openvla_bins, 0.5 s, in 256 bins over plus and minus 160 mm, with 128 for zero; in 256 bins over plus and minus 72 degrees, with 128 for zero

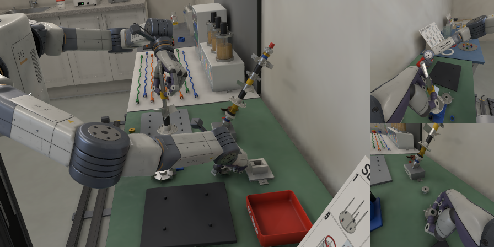R 109 137 1085, -23 68 70, 73 -36 58, 8, tips 18 30 106, 18 63 108, 7 43 65, -10 41 58, -22 41 52. L -64 -75 1058, -23 97 7, -70 -22 68, 7, tips 18 -31 107, 19 -61 108, 6 -45 63, -10 -43 56, -22 -42 51. Camera 612, -9 -90 -43

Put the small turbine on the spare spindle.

128 128 128 128 128 128 0 128 128 128 128 128 128 128 129 127 128 129 127 127 129 127 130 144 136 128 128 128 0 128 131 129 127 124 130 128 128 128 128 128 128 128 128 128
